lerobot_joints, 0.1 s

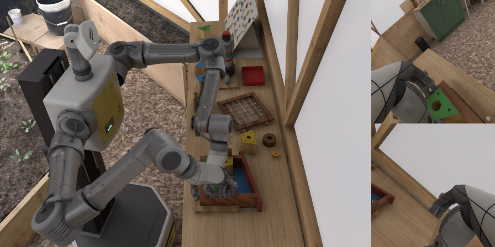R joints 65 85 -32 111 93 -80 24, 612 -384 342, 0 0 -100, 94 34 0, 66, tips 12 10 134, 25 92 135, 7 92 135, -11 43 71. L joints 93 29 -88 102 92 -37 3, 560 -162 84, 0 -1 -100, -3 100 -1, 52, tips 13 -15 134, 26 -85 136, 7 -81 135, -11 -47 60. Torso joints 647. Base. Camera 779 -1052 1268, -23 69 -69, 97 25 -7
{"right_j1.pos": 65.0, "right_j2.pos": 85.3, "right_j3.pos": -31.5, "right_j4.pos": 110.9, "right_j5.pos": 92.7, "right_j6.pos": -80.3, "right_j7.pos": 24.4, "right_grip.pos": 63, "right_thumb_x.pos": 12.0, "right_thumb_y.pos": 10.1, "right_thumb_z.pos": 133.8, "right_index_x.pos": 25.2, "right_index_y.pos": 91.8, "right_index_z.pos": 135.4, "right_middle_x.pos": 6.7, "right_middle_y.pos": 91.8, "right_middle_z.pos": 135.0, "right_ring_x.pos": -10.9, "right_ring_y.pos": 43.5, "right_ring_z.pos": 71.1, "left_j1.pos": 93.0, "left_j2.pos": 29.0, "left_j3.pos": -87.7, "left_j4.pos": 101.6, "left_j5.pos": 91.9, "left_j6.pos": -37.2, "left_j7.pos": 2.5, "left_grip.pos": 50, "left_thumb_x.pos": 12.7, "left_thumb_y.pos": -14.8, "left_thumb_z.pos": 134.0, "left_index_x.pos": 25.7, "left_index_y.pos": -84.5, "left_index_z.pos": 135.5, "left_middle_x.pos": 6.9, "left_middle_y.pos": -80.9, "left_middle_z.pos": 135.4, "left_ring_x.pos": -10.7, "left_ring_y.pos": -47.0, "left_ring_z.pos": 60.1, "t1.pos": 646.5, "forward.pos": 0.0, "left.pos": 0.0, "turn_left.pos": 0.0}

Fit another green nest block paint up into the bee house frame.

{"right_j1.pos": 65.0, "right_j2.pos": 85.3, "right_j3.pos": -31.6, "right_j4.pos": 110.8, "right_j5.pos": 92.7, "right_j6.pos": -80.3, "right_j7.pos": 24.4, "right_grip.pos": 63, "right_thumb_x.pos": 11.5, "right_thumb_y.pos": 9.8, "right_thumb_z.pos": 133.8, "right_index_x.pos": 25.2, "right_index_y.pos": 91.8, "right_index_z.pos": 135.4, "right_middle_x.pos": 6.7, "right_middle_y.pos": 92.0, "right_middle_z.pos": 135.0, "right_ring_x.pos": -10.9, "right_ring_y.pos": 43.6, "right_ring_z.pos": 70.8, "left_j1.pos": 93.0, "left_j2.pos": 29.0, "left_j3.pos": -87.7, "left_j4.pos": 101.6, "left_j5.pos": 92.0, "left_j6.pos": -37.2, "left_j7.pos": 2.5, "left_grip.pos": 58, "left_thumb_x.pos": 11.8, "left_thumb_y.pos": -11.5, "left_thumb_z.pos": 133.9, "left_index_x.pos": 25.7, "left_index_y.pos": -89.0, "left_index_z.pos": 135.5, "left_middle_x.pos": 6.9, "left_middle_y.pos": -87.7, "left_middle_z.pos": 135.5, "left_ring_x.pos": -10.7, "left_ring_y.pos": -45.0, "left_ring_z.pos": 65.1, "t1.pos": 646.5, "forward.pos": -0.1, "left.pos": 0.1, "turn_left.pos": 0.0}
